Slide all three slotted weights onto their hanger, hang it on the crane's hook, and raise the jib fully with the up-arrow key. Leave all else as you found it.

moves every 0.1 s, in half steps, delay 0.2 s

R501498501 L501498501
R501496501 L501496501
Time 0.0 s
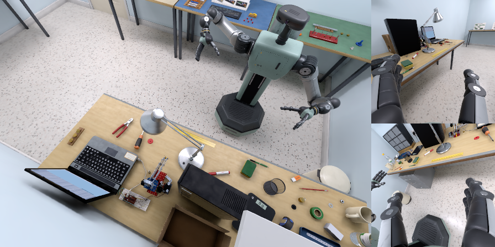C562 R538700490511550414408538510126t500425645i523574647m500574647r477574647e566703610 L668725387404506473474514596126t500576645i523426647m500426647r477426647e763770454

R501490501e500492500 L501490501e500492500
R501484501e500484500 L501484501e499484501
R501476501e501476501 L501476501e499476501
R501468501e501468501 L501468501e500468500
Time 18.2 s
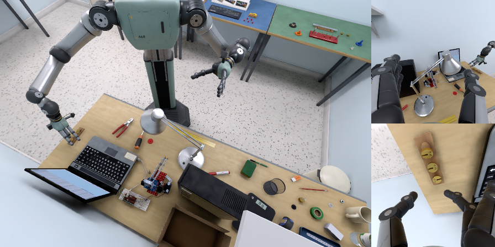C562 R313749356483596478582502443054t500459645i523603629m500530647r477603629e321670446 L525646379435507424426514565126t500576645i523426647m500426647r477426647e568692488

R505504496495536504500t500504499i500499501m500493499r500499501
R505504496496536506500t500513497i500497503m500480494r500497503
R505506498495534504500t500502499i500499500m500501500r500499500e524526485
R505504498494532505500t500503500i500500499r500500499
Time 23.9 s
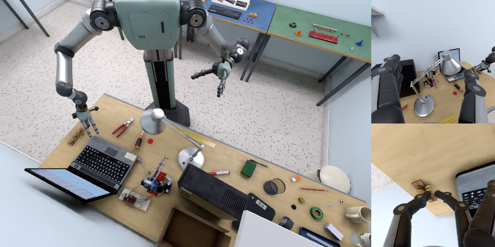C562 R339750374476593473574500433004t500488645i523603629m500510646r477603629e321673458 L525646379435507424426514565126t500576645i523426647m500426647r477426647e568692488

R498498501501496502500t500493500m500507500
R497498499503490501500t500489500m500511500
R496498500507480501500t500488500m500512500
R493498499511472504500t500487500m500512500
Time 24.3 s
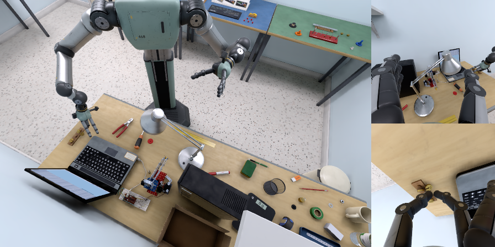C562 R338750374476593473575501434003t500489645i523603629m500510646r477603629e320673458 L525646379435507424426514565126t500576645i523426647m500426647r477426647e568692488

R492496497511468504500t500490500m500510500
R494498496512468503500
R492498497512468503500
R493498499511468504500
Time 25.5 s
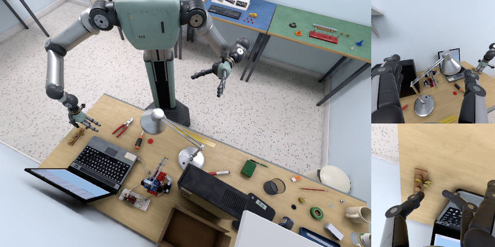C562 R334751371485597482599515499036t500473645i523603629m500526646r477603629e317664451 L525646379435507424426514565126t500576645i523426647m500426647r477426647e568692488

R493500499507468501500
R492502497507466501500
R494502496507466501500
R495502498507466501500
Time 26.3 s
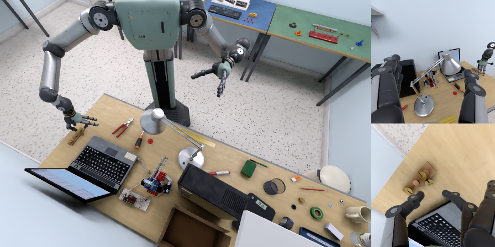C562 R331752369491599487587514547036t500473645i523603629m500526646r477603629e317662446 L525646379435507424426514565126t500576645i523426647m500426647r477426647e568692488

R492504497506466499500
R494504496505466498500
R493504499505466498500
R493504499504466498500
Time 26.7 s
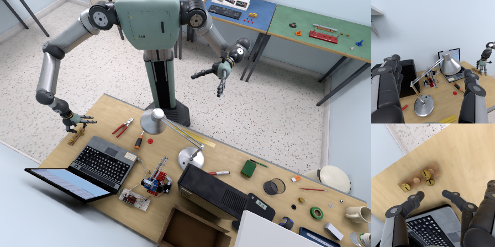C562 R329754368495600491570510571036t500473645i523603629m500526646r477603629e318662444 L525646379435507424426514565126t500576645i523426647m500426647r477426647e568692488

R493504499504466498500
R492504497505466498500
R494504496504470498500
R497504497504474498500e502490486
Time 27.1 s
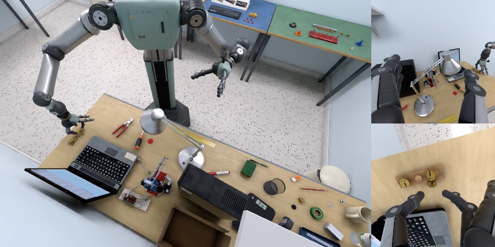C562 R327755368499600494549506587036t500473645i523603629m500526646r477603629e319662441 L525646379435507424426514565126t500576645i523426647m500426647r477426647e568692488

R496502502502482499500
R496500500500490500500
hold
R501498502500498500500
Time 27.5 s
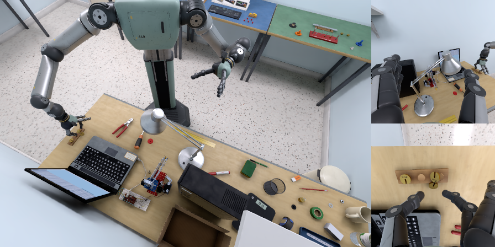C562 R326756367501600497531503595036t500473645i523603629m500526646r477603629e319661438 L525646379435507424426514565126t500576645i523426647m500426647r477426647e568692488

hold
hold
R503510501500502500500
R505522502500504500500
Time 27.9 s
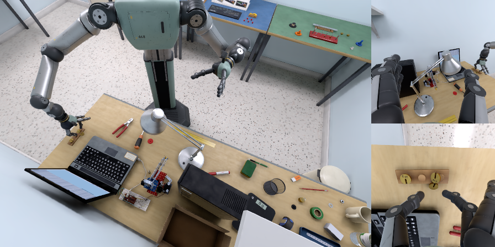C562 R326756367501600497529503596036t500473645i523603629m500526646r477603629e319661438 L525646379435507424426514565126t500576645i523426647m500426647r477426647e568692488

R507532501500506500500
R504534500500506500500
R503528501
R501518502
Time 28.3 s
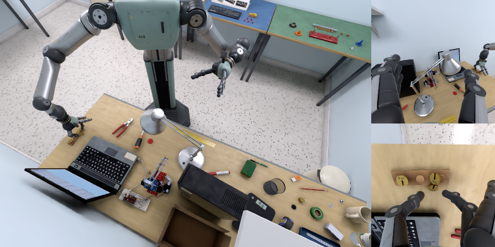C562 R327761367501600497532502595036t500473645i523603629m500526646r477603629e321663437 L525646379435507424426514565126t500576645i523426647m500426647r477426647e568692488

R501508502
hold
hold
hold
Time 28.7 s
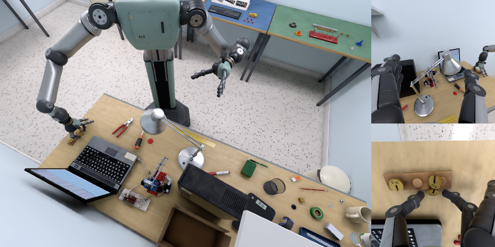C562 R327766366501600497533502594036t500473645i523603629m500526646r477603629e323666436 L525646379435507424426514565126t500576645i523426647m500426647r477426647e568692488

hold
R501500502
R501502502
R501502502
R501502502
hold
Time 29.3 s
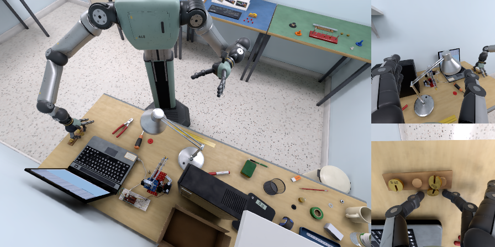C562 R327766366501600497533502594036t500473645i523603629m500526646r477603629e323666436 L525646379435507424426514565126t500576645i523426647m500426647r477426647e568692488

R501500502
R501498502
Rm500500501
hold
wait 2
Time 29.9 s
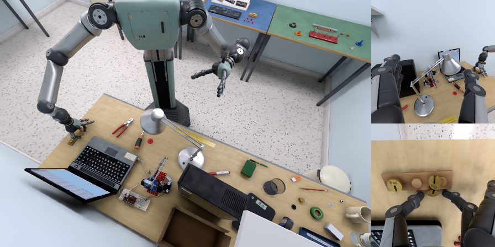C562 R327767366501600497533502594036t500473645i523603629m500526647r477603629e323666436 L525646379435507424426514565126t500576645i523426647m500426647r477426647e568692488

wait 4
R499498503
R497498503502500499500
hold
hold
hold
Rt500501500m500498500
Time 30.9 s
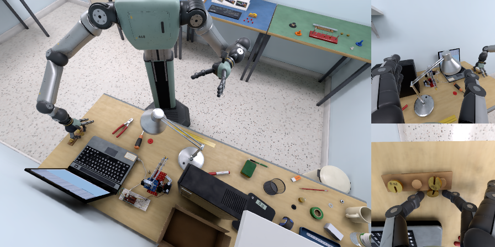C562 R327767367502600498533501594036t500473645i523603629m500526647r477603629e323666436 L525646379435507424426514565126t500576645i523426647m500426647r477426647e568692488

Rt500505500m500495500
Rm500494500
Rt500505500m500494500
Rt500505500m500494500
Rt500505500m500494500
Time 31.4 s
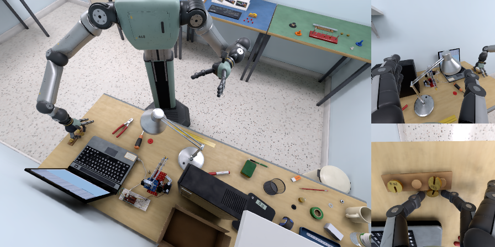C562 R327767367502600498533501594030t500475645i523603629m500523647r477603629e323666436 L525646379435507424426514565126t500576645i523426647m500426647r477426647e568692488

Rt500505500m500494500
Rt500502499i500499501m500495498
Rt500505498i500495504m500490496r500497503
Rt500506497i500494505m500489495r500493506
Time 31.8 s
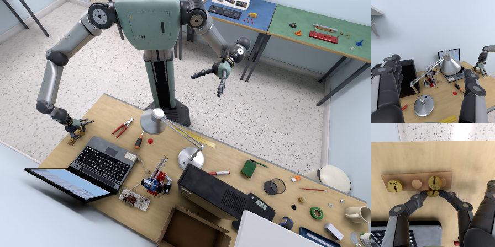C562 R327766367502600498533501594022t500479645i523603629m500519648r477603629e323666436 L525646379435507424426514565126t500576645i523426647m500426647r477426647e568692488

Rt500508498i500494505m500489496r500492506
Ri500494505r500493506
Ri500494505r500494505
Ri500493505r500493504
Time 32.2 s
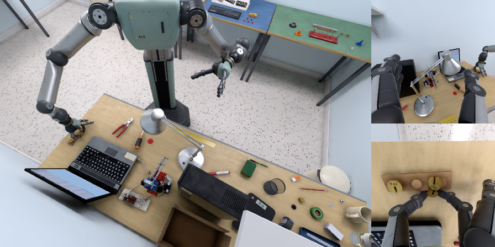C562 R327767367502600498533501594021t500479645i523598633m500517646r477597634e323666436 L525646379435507424426514565126t500576645i523426647m500426647r477426647e568692488

Ri500493504
Ri500494504
Ri500493504
Ri500493504
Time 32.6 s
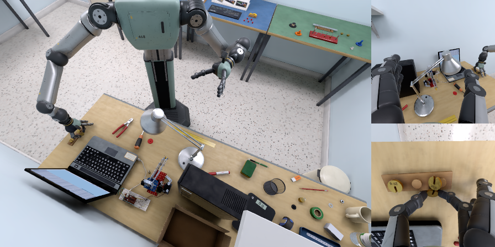C562 R327766367502600498533501594021t500479645i523589640m500517646r477586642e323666436 L525646379435507424426514565126t500576645i523426647m500426647r477426647e568692488

R498500501i500495503
Ri500496502
hold
hold
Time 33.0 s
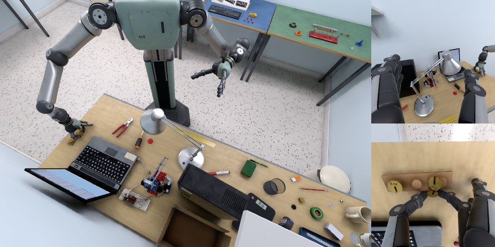C562 R327767367502600498533501594021t500479645i523583643m500518647r477584643e323666435 L525646379435507424426514565126t500576645i523426647m500426647r477426647e568692488

R501490502
R501480502499500498500i500498500
R502478504497500493500
R506478508494500487500t500505498i500498501m500494498
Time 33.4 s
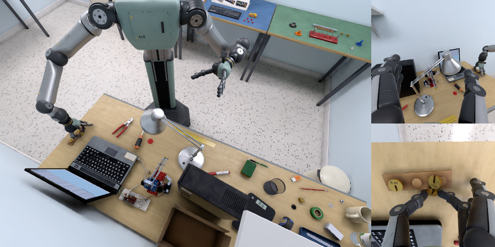C562 R327765366502600498533501594014t500482645i523580644m500513645r477584643e323666436 L525646379435507424426514565126t500576645i523426647m500426647r477426647e568692488

R506476513491500480500m500494499
R507476516486500474500t500504499
R506476517484500470500m500497500
R507480515489500476500t500498502i500524484m500505503r500519486
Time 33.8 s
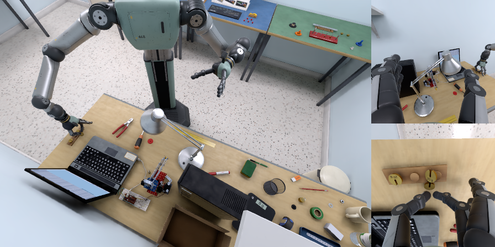C562 R328761368511599494533502594003t500486643i523579645m500507643r477584643e319662440 L525646379435507424426514565126t500576645i523426647m500426647r477426647e568692488

R503488507494500487500t500500502m500502503
Rt500501502m500501503
Rt500503501m500498501
Rt500504500m500496500
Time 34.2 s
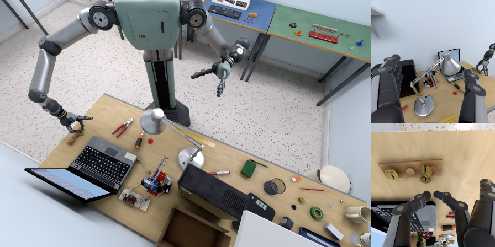C562 R329758370527595486534504594004t500487644i523597633m500508646r477598633e315658447 L525646379435507424426514565126t500576645i523426647m500426647r477426647e568692488

Rt500501501m500499501
Rt500488504m500515505
Rt500461507m500538506
Rt500443502m500551503
